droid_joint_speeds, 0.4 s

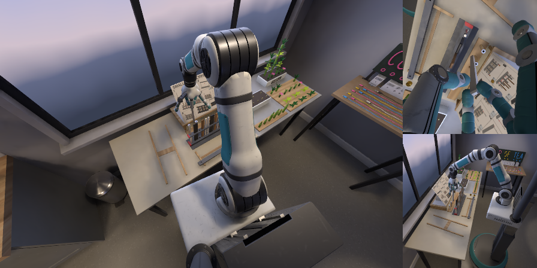R joints 5 28 99 0 52 12, 606 -46 373, 0 0 -100, 95 -30 0, 15, tips 0 -13 142, 89 -29 145, 12 12 145, -12 10 144, -100 -33 140. Torso joints 861. Base. Camera 8 158 1015, 50 -22 -83, -41 -91 0

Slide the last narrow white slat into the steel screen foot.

[0.16, -0.16, 0.24, 0.02, -0.07, -0.85, 1.00, 0.000, 0.000, 0.000, 0.000, 0.000, 0.000, 0.000, 0.000, 0.000, 0.000, 0.000, 0.000, 0.000, 0.000, 0.000, 0.000, 0.000, 0.000, 0.000]
